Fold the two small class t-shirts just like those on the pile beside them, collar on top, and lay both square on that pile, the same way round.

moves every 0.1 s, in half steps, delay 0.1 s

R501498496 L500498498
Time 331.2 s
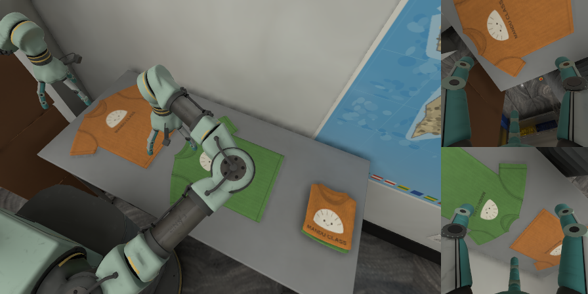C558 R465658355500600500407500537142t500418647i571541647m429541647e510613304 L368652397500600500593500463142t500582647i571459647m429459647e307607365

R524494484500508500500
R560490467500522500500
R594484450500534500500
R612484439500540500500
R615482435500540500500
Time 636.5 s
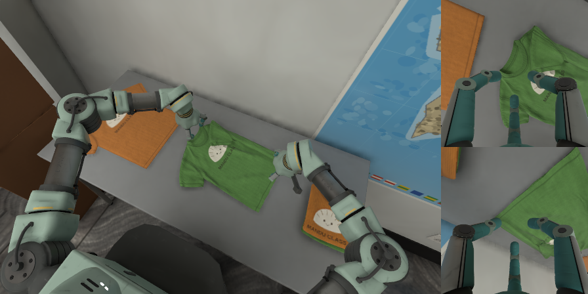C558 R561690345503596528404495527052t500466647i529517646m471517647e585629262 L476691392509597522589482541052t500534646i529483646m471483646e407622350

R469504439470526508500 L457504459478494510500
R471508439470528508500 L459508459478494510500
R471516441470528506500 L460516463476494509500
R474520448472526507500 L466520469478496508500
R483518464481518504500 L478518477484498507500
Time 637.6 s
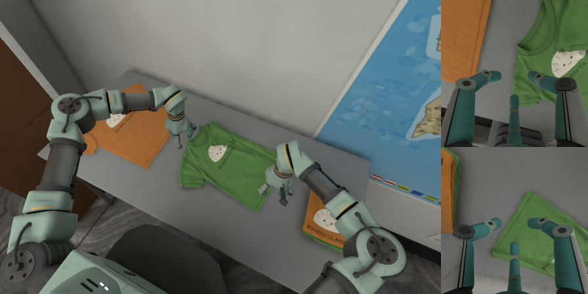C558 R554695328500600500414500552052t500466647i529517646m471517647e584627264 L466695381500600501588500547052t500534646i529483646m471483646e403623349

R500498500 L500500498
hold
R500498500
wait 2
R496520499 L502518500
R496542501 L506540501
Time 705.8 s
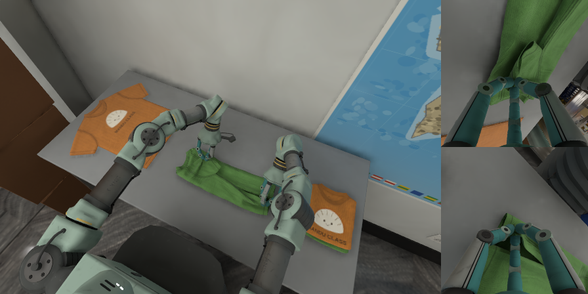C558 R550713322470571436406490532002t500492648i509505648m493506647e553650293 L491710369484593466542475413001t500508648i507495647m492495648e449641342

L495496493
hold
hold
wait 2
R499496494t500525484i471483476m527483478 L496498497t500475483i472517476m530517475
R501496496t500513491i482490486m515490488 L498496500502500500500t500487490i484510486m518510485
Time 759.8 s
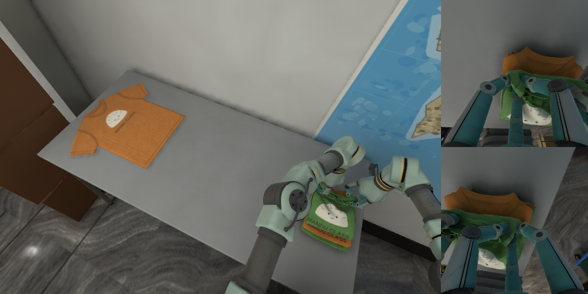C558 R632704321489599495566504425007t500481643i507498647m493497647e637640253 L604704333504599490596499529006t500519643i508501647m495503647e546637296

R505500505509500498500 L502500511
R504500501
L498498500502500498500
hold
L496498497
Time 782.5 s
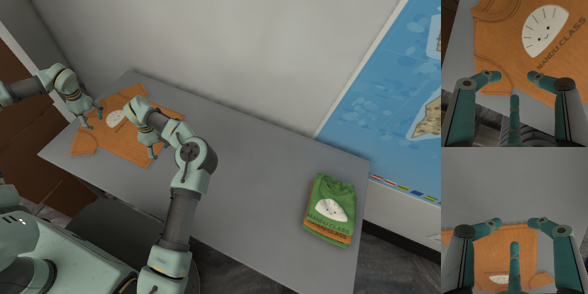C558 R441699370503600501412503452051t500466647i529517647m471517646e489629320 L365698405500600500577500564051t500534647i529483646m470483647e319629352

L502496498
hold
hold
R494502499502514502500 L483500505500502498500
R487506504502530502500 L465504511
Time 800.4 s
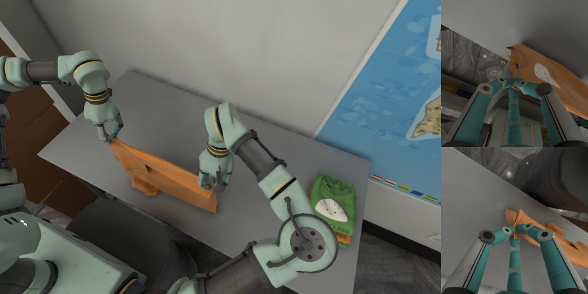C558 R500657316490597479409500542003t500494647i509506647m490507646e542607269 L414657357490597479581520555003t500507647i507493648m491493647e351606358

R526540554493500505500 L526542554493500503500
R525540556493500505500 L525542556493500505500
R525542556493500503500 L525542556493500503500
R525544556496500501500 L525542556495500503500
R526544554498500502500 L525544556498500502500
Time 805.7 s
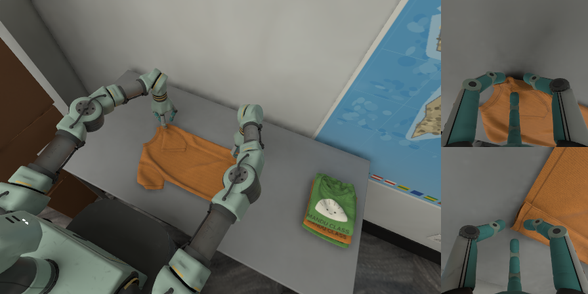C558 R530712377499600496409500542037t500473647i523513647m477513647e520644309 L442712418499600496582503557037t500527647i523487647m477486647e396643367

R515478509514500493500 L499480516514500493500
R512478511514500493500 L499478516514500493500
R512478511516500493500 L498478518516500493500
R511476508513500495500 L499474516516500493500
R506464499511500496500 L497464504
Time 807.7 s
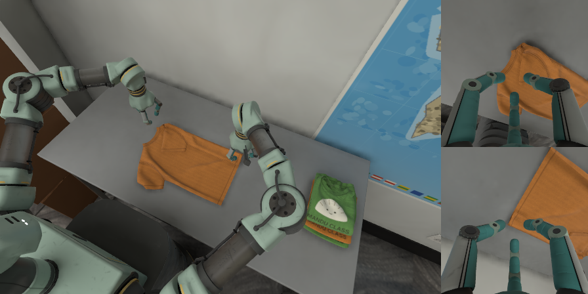C558 R525683357503600506409500542037t500473647i523513647m477513647e539621284 L432683400503600506582494557037t500527647i523487647m477486647e366620366

R495496493498500502500 L496496491
hold
hold
R487504475500496500500 L495504464
R477510453500492500500 L489510431500502500500
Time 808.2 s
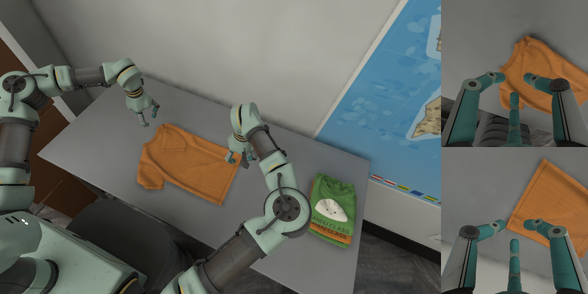C558 R523682354502600504409500542037t500473647i523513647m477513647e540620283 L431682397503600504582495557037t500527647i523487647m477486647e364619366

R468518434500488500500 L485516401500504498500
R465522430500488502500 L484518395e466502497
R467528432500488502500 L484522397500504500500e472504498
R468532434500490502500 L485526401498504500500e480508500
R469536439500490502500 L485532401498504500500e487512502
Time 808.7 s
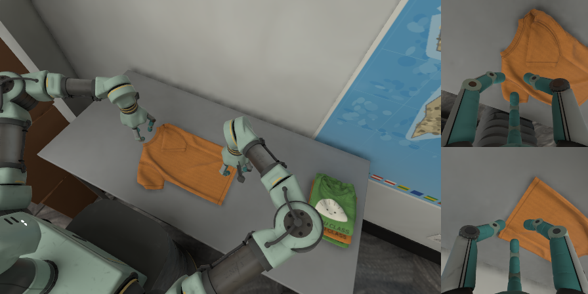C558 R518686343502600505407500536037t500473647i523513647m477513647e545621275 L428686380503600505583494556037t500527647i523487647m477486647e357619365

R469540441498488502500 L485536401498504500500e489518504
R471544441498488502500 L483542403498504500500e497522505
R472550445498488502500 L484546407498504500500
R475556450500490502500 L483554413498504500500
R478560457500488502500 L484562419498504500500
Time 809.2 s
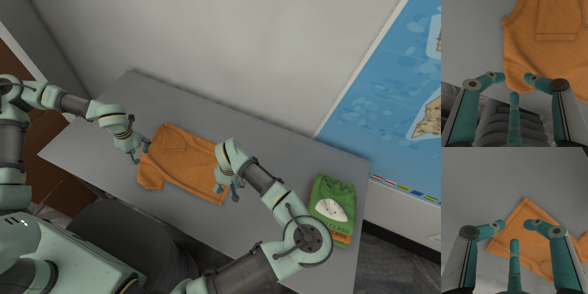C558 R512695330500600504404499528037t500473647i523513647m477513647e550626269 L425694359504600504585495553037t500527647i523487647m477486647e355622365

R483564462500488502500 L484572429498504500500
R486564469500488502500 L484576440498504500500
R492546480 L489556461
hold
hold
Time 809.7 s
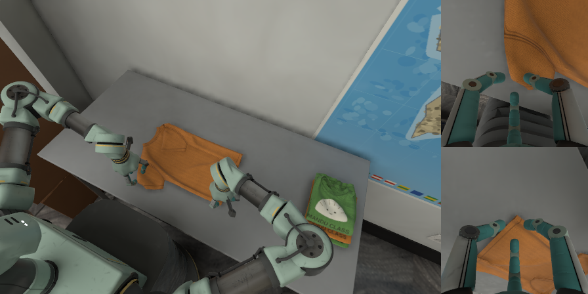C558 R508709323499600503402498520037t500473647i523513647m477513647e552634267 L422709345504600503586495551037t500527647i523487647m477486647e357631368

L496498497
hold
hold
hold
R498498500 L500498500
L500498502
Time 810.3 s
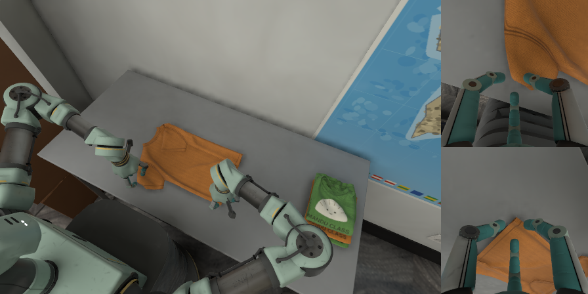C558 R508710322499600503402498520037t500473647i523513647m477513647e552635267 L422710344504600503586495551037t500527647i523487647m477486647e357632368

R496498499
hold
hold
hold
R496512501e496504511 L500514498500500498500
R491528502e494512517 L500528498
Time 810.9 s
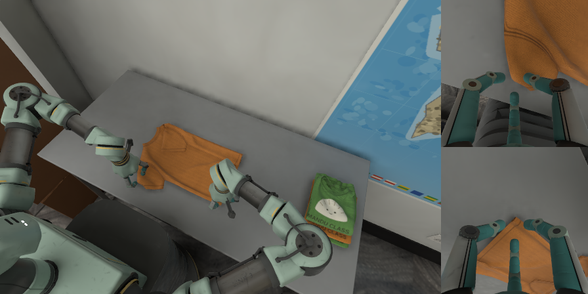C558 R508710323499600503402498520037t500473647i523513647m477513647e552635268 L422710345504600503586495551037t500527647i523487647m477486647e357632368

R487542504498500500500 L500540498
R487542504 L502540498
R489528502 L502528498
hold
hold
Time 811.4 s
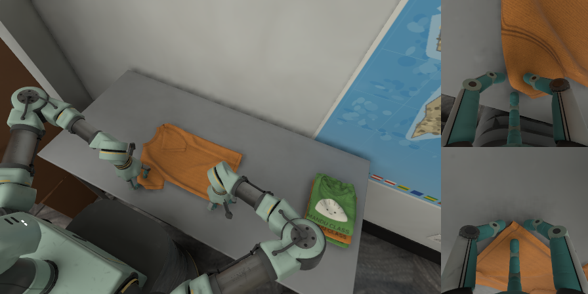C558 R506717323499600502402498520037t500473647i523513647m477513647e551638271 L423717345505600503586495551037t500527647i523487647m477486647e359637369

R498498498
hold
hold
R500500500
R498502498 L500502500
R498504498
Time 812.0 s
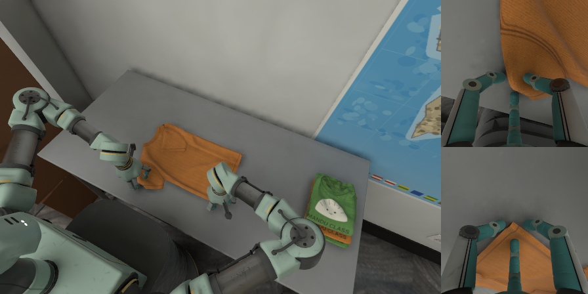C558 R506718323499600503402498520037t500473647i523513647m477513647e551638271 L423718345505600503586494551037t500527647i523487647m477486647e359637369

R498504498 L498504498
R498504500 L498504498
R498504500 L498504498
hold
hold
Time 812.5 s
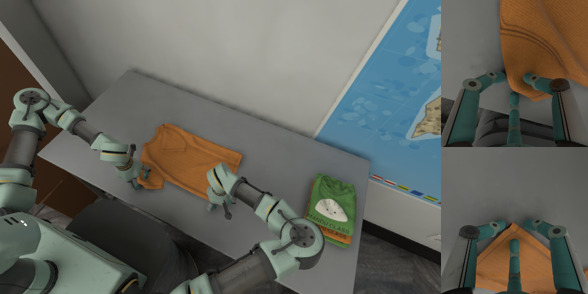C558 R506718323499600503402498520037t500473647i523513646m477513646e551639272 L423718345505600503586494551037t500527647i523487647m477487647e359638369

hold
R500502498 Li499499500
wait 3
Rt500505500i496498500m504498500 Lt500495500i495502500m504502500
R498502500 L500502500i496502500
R498502502t500505500i496498500 L502502500t500495500i496502500m504502500
Rt500505500i496498500m503498500 Lt500495500i496502500m504502500
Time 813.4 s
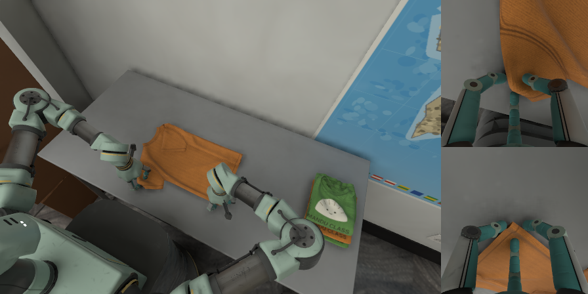C558 R506718324499600503402498520031t500477647i521512646m480512646e551639272 L423718345505600503586494551031t500523647i520488646m479488646e359638369

R498502502t500505500i496498500m503498500 L504502501t500495500i496502500m504503500
R498502502t500505500i496498500 Lt500495500i496503500
Rt500505500i496498500m503498500 L504502501t500495500i496503500m503503500
R498504502t500505500i496498500 Lt500495500m503502501
R498502502t500504500i496498500m503498500 L502502500t500495500i496502500m504502500
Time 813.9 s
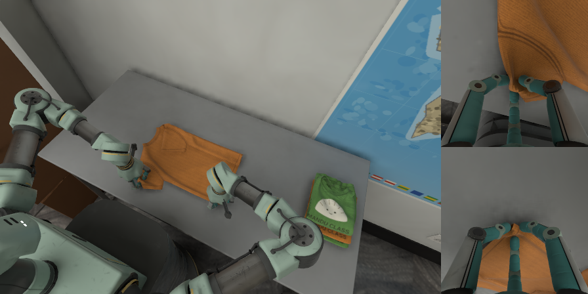C558 R506719324499600503402498520020t500484646i516509646m483510646e551639272 L424718345505600503586494551018t500516647i515491646m484491646e359638370

R498502502t500504500i496498500m503498501 Lt500495500i496502500m504502500
R498502502t500504500i496498500 L502502500t500495500i496502500m504503500
R498502502t500504500i496498500m503498500 Lt500495500i496503500m504503500
R498504502t500505500i496497500m503497500 L500504500t500495500i496503500m504503500
Rt500505500i496497500m503498500 L500504500t500499500i496503500m505503500
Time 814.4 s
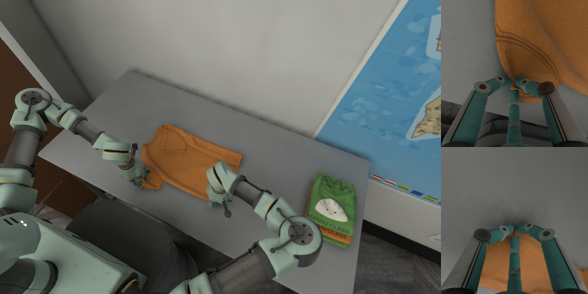C558 R505719325499600503402498520008t500491647i510506647m487508646e551639273 L425718346505600503586494551007t500510647i510494647m489493647e360638370

R498502502t500505500i495497500m503498501 L500504500i495503499m506504499
Rt500501499i494497499m504497500 L500504500i494504499
Ri498499499m505497500 L500504500t500497498i497502498m503503498
Rm506496499 Lt500488494i486507492m513508492
R498504498t500507497i492496496m506497497 L500502500t500479488i476513482m524514482
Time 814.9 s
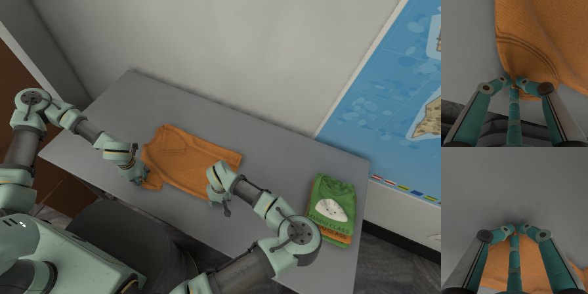C558 R505718326499600503402498520005t500491648i509505648m490506647e550639274 L425718346505600503586494551005t500511648i509495648m491494648e360638370

Rt500516492i481489488m516491489 Lt500474484i469517475m530518475
Rt500524486i471484478m525485480
Rt500525484i469482475m528484477 Lt500475484
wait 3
R499500496 L498498498
R497492493 L495490493
R495482487 L493478486
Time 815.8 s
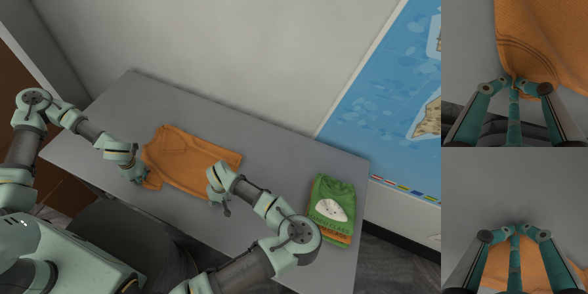C558 R505718326499600503402498520003t500493647i508505647m491506647e550639273 L425718346505600503586494551002t500508647i508495647m492494647e360638370

R492480480 L488476477
R487482473 L486478471498500502500
R484488468498500498500 L484486466497500504500
R484492468 L484488466
R484492468 L484490466497500504500
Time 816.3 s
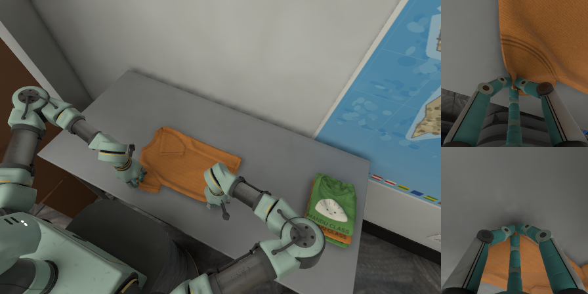C558 R503716322499600503402499520002t500493647i508505647m491506647e551638272 L423715342504600502586495551002t500508647i508495647m492494647e360636369

R484492468498500500500 L482490466497500504500
R484492468498500500500 L482490466497500504500
R484492468496500499500m527483477 L482488466497502504500
R484492466 L482488466497502504500
R484492468 L484490468497500504500
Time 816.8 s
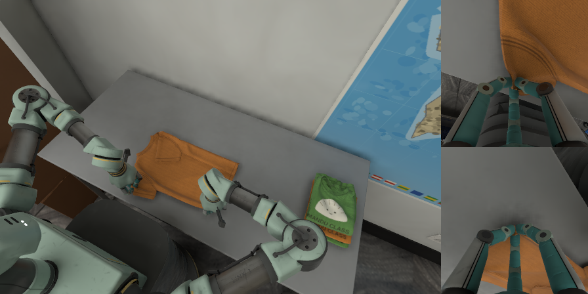C558 R500715315500600501402500520002t500493647i508505647m492506646e552637270 L419713335502600500586498551002t500508647i508495647m492494647e361635369

R488494477 L488492477
L495496487
hold
L498498498
hold
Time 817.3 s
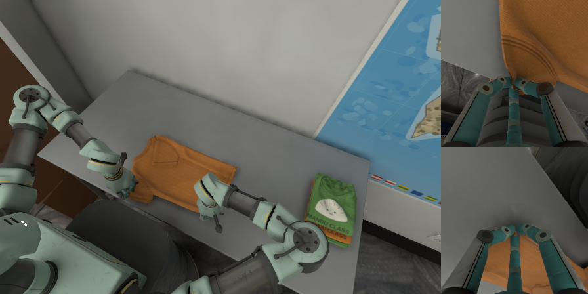C558 R498714311500600500402500520002t500493647i508505648m492506646e552637269 L417712331500600499586500551002t500508647i508495647m492494647e362635369

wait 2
R500490500498500500500 L500478502
R500482502 L503460505
R501480504491500502500 L505446513498500502500
R501484506487500505500 L511446518495500505500
R504486509482500509500 L513450527491500506500
